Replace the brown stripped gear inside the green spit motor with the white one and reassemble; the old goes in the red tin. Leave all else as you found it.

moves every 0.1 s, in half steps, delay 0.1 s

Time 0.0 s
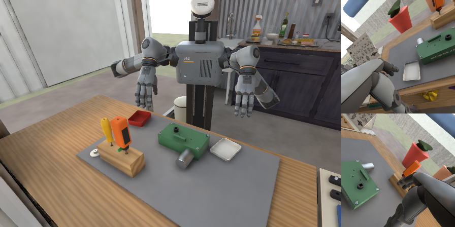C531 R475585425501600500474500403096t517487622i529606624m506607625r482607621e422577507 L570596417500600500525500597096t517513622i529394623m506393625r482393621e630615468

hold
R500496500 L500496500
R500486500e500486500 L500486500e500486500
R500472500e500472500 L500472500e500472502
R500460500e500460500 L500460500e500460502
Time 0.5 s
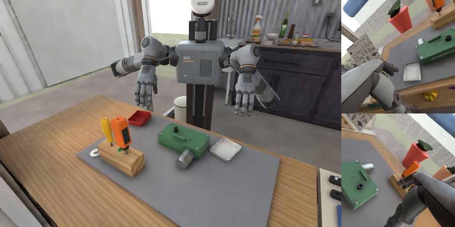C531 R475582425501600500474500403096t517487622i529606624m506607625r482607621e422574507 L570593417500600500525500597096t517513622i529394623m506393625r482393621e630612467

R500452502e500454498 L500450502e498454496
R500444502e500450498 L500444500e497450492
R500446500e500452498 L500448500e499452494
R500456500e500458500 L500458500e500458500
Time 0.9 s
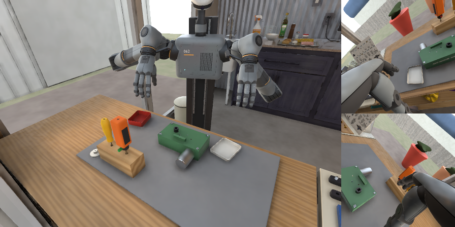C531 R475571425501600500474500403096t517487622i529606624m506607625r482607621e422563507 L570582417500600500525500597096t517513622i529394623m506393625r482393621e629602466

R500458500e500458500 L500458500e500458500
R500458500e500458500 L500458500e500458500
R500458500e500458500 L500458500e500458500
R500462500e500460502 L500460502e500460502
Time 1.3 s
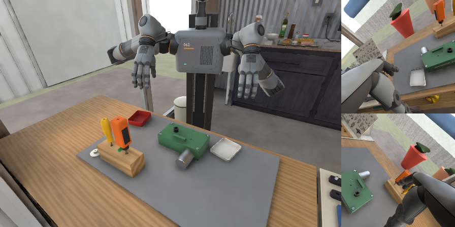C531 R475562425501600500474500403096t517487622i529606624m506607625r482607621e422555507 L570573417500600500525500597096t517513622i529394623m506393625r482393621e629593466

R500460500e500458502 L500460500e500460502
R500458500e500458500 L500460500e500458502
R500456500e500458500 L500458500e500458500
R500460500e500460502 L500460500e502460502
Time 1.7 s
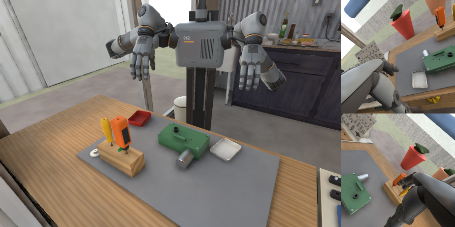C531 R475553425501600500475500403096t517487622i529606624m506607625r482607621e422545507 L570564417500600500525500597096t517513622i529394623m506393625r482393621e629584466

R500472500e498464504 L500470500e505464510
R500486502 Le505480510
L500498502
hold
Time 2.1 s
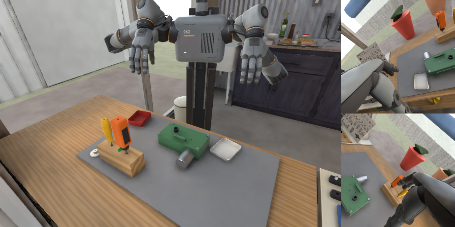C531 R475550425501600500475500403096t517487622i529606623m506607625r482607621e422541508 L570560417500600500525500597096t517513622i529394623m506393625r482393621e630579468

hold
hold
L500498500
B500500493
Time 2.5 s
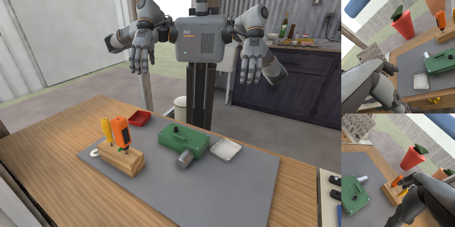C531 R475550425501600500474500403096t517487622i529606623m506607625r482607621e422541508 L570560417500600500525500597096t517513622i529394623m506393625r482393621e630579468

R500500500 B500500477
R498500500 B500500458
L494498501 B500500446
R492500503 B500500448
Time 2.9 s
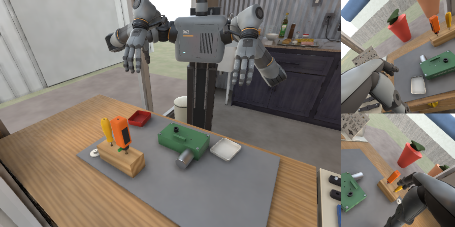C531 R464550433500600500465500406096t517487622i529606623m506607625r482607621e419541520 L557560415500600500535500594096t517513622i529394623m506393625r482393621e622579460

B500500461
B500500481
R508498498 L508500498
R509498495
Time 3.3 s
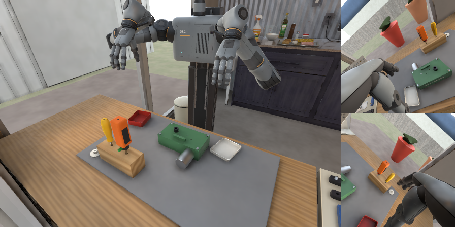C531 R454550440501600499458500409096t517487622i529606623m506607625r482607621e417541531 L547560415500600500542500591096t517513622i529394623m506393625r482393621e615579454

L504500499
R498500501
hold
hold
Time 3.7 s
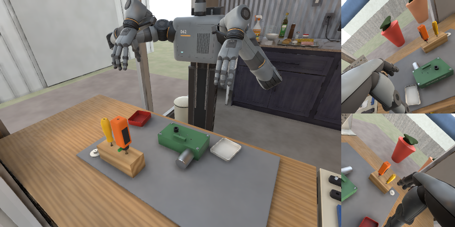C531 R455550439501600499458500409096t517487622i529606623m506607625r482607621e417541529 L548560415500600500541500591096t517513622i529394623m506393625r482393621e615579454

hold
hold
hold
Rr501485501
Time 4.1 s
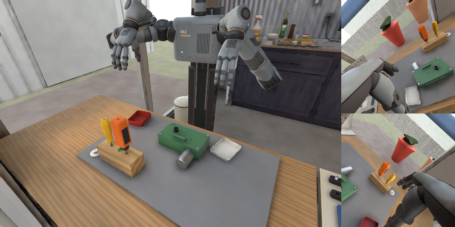C531 R456550439501600500458500409096t517487622i529606623m506607625r482607621e417541529 L548560415500600500542500591096t517513622i529394623m506393625r482393621e615579454

Rr504457493
Rr505439466
Rr503453449
Rr501479459
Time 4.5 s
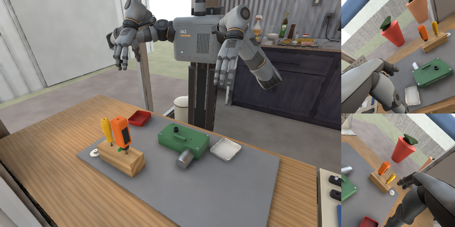C531 R456550439501600500458500409096t517487622i529606623m506607625r487543589e417541530 L548560415500600500542500591096t517513622i529394623m506393625r482393621e615579454

hold
Rr500499494
Rr500501496
Rr500501497
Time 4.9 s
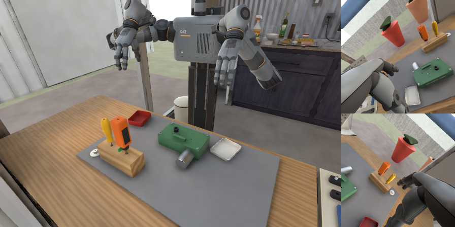C531 R455550439501600499458500409096t517487622i529606623m506607625r487540569e417541530 L548560415500600500542500591096t517513622i529394623m506393625r482393621e615579454

R502500499 Lr501516502
Lr504543493
Lr505561466
Lr503546449
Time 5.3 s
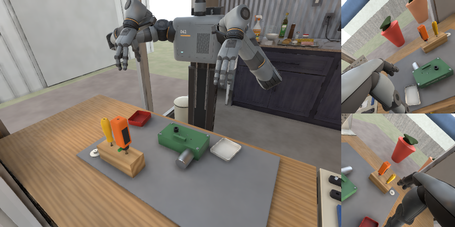C531 R456550439501600500458500409096t517487622i529606623m506607625r487540567e417541529 L548560415500600500542500591096t517513622i529394623m506393625r486440611e615579454

Lr501521460
hold
Lr500501493
R499500498t500502501i500499501m500498500 L502502499t500499501i500501501m500502500r500499495
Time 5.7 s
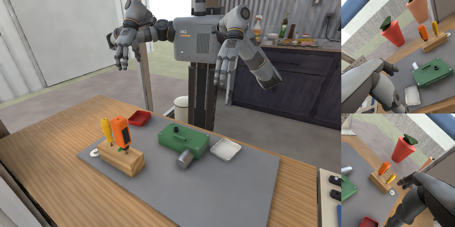C531 R456550439501600499458500409096t517487622i529606623m506607625r487540567e417541529 L548560415500600500542500591096t517513622i529394623m506393625r487460571e615579454

R508512469500504500500t500507502i499493501m500493500 L499520490505498511500t500493502i499507501m500507500r500499496e523506521
R520528432500506500500t500511502i499489501m500488500 L498542480509498524500t500489502i499508501m500511500e536520544
R531536406500508500500t500511501i499486500m500488500 L500556471513496532500t500494502i500505502m500502501r500500499e526538561
R532540401500510500500t500512500i499488500m500488500 L501558468514496533500t500499500i500501500m500501500
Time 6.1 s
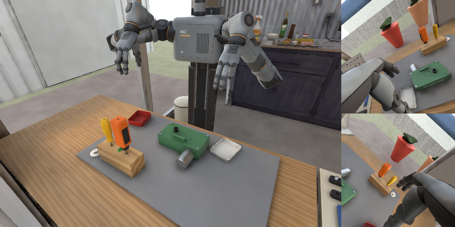C531 R459554427501600500455501411080t517498624i528594625m506596625r487540567e421542518 L547567411486599506540500592086t517504624i528401625m506401625r487460567e620584462

R530538404498510501500t500510500i499489500m500488500 L498556471514496533500t500498500i500503500
R527538407498510501500t500510500i499494500m500495500 L495556474511496532500t500488502i500506501m500508500r500500499
R525538407498510501500t500504500i500496500m500495500 L495556474511496532500t500475502i500509500m500513500r500500497
R525538407496508501500t500503500m500497500 L496558472512496534500t501469500i499510500m500516499
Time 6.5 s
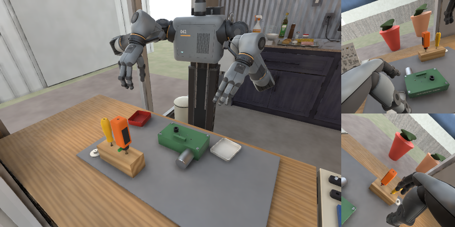C531 R465563407501600501448501414059t517509624i527583625m506586625r487540567e432544502 L545579406462591514538501593067t517493626i527412628m506408625r487459565e619592475

R517534408496508501500t500501500i500498500m500498500 L496560472514496533500t500509498i501490497m500497500r500500502
R503528410498506499500t500508499i500495500m500496499r500500498 L497558474513496532500i501485496r500500503
R480520416498504499500t500501500i500501500m500499500r500500499 L497558474511496532500i501485496
R460512420i500502500 L496558472511496532500i501493497
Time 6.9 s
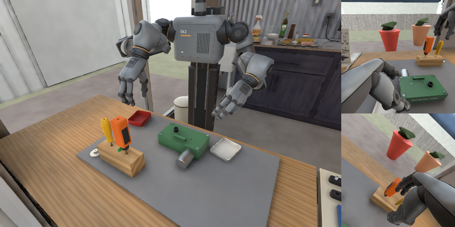C531 R465569386501600500444501417052t517513624i527581625m506582624r487540566e443542490 L544593399439576522535501594078t517500624i528406627m506405625r487460567e614598484

R451508423r500500501e543472463 L494558473513496532500t500502499
R449506425 L497556474513496532500
R462502448 L499540482509498523500i500501499
hold
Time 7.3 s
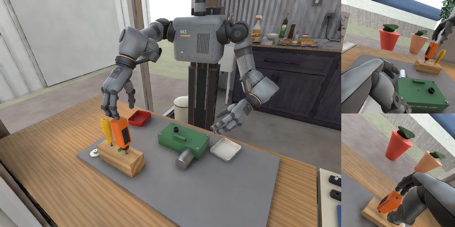C531 R457571373501600500444501417055t517511624i527583625m506582625r487540567e453537483 L543602395426561526533500594080t517501623i528404625m506405625r487459567e610601488

hold
hold
R498498501
hold
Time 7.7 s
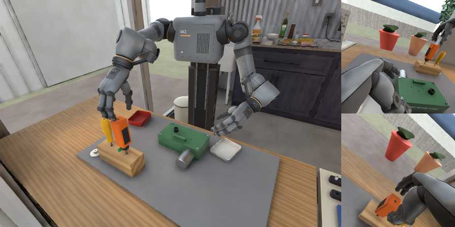C531 R456570373501600499444500417055t517511624i527583625m506582625r487540567e453537483 L543602395425561526533500594079t517501623i528405625m506405625r487459567e610601488

hold
R502500499 L502502499
hold
hold
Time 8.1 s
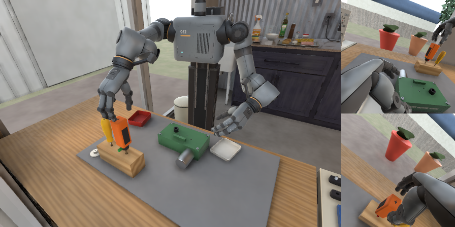C531 R457571373501600499444500417055t517511624i527583625m506582625r487540567e453537483 L543603395425561526533500594079t517501623i528405625m506405625r487459567e610601488

R498500501
hold
R496506499 L490504503
R487520498 L472518510
R484536496500502500500 L457532517
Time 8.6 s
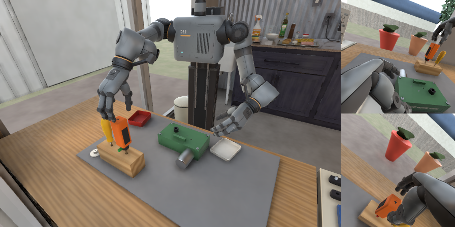C531 R455572373501600499444500417055t517511624i527583625m506582625r487540567e453538483 L540604396425561526533500594079t517501623i528405625m506405625r487459567e609601489

R489544497 L449536519
R496548499 L453536516
R500548500 L466532512
R502540499 L479528508
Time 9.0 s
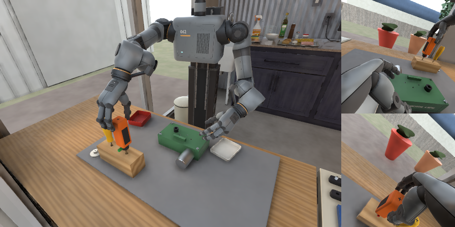C531 R454582372501600499444500417055t517511624i527583625m506582625r487540567e454542483 L531612399425561526533500594079t517501623i528405625m506405625r487459567e604603492

R502522499 L491526505
L498520501
R500500500 L502512501500500500500
R500500500 L501512502
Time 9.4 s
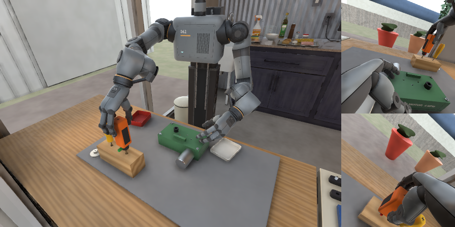C531 R454585372501600499444499417055t517511624i527583625m506582625r487540567e455544483 L530615399425561525533502594080t517501623i528405625m506405625r487459567e604603493

hold
hold
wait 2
R499502496
hold
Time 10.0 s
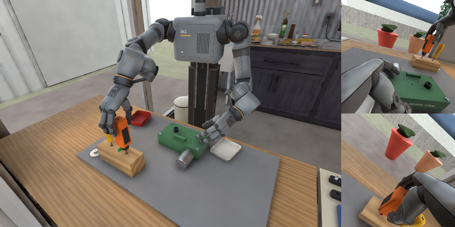C531 R454585372501600499444499417055t517511624i527583625m506582625r487540567e455544483 L530615399425561525533503594080t517501623i528405625m506405624r487459567e604603493

hold
hold
Rt500504500i500496500m500495500
Rt500505500i500495500
Ri500495500m500495500
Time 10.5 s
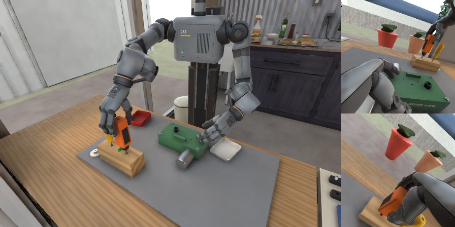C531 R454585372501600499444499417049t517514624i527580625m506579625r487540567e455544483 L530615399425561525533503594080t517501623i528405625m506405624r487459567e604603493

Rt500504500i500495500m500495500
Rt500504500i500495500m500495500
Rt500504500i500495500m500495500
Rt500505500i500495500m500499500 Lm500501500
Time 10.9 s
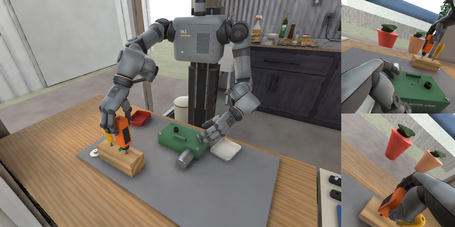C531 R454585372501600499444499417040t517518624i526574625m506574625r487540567e455544483 L529615399425561525533503594080t517501623i528405625m506405624r487459567e604603493

Rt500503499i500499500m500498499
Rt501515497i500494499m500493498r500500498
Rt502526493i499488497m500487496r500500497 Lm500501501
Rt503531491i499485496m500485495
Ri499485496m500485495r500500497
Rt503531491i499484496m500483495r500500497
Rr500500497
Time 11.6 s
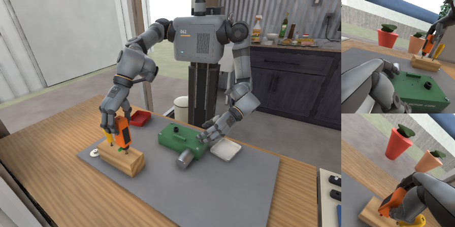C531 R454585372501600499444499417036t517520623i526573624m506573624r487541563e455544483 L529615399425561525533503594079t517501623i528405625m506405624r487459567e604603493

Rr500500497
hold
Rr500501497 Lm500500501
hold
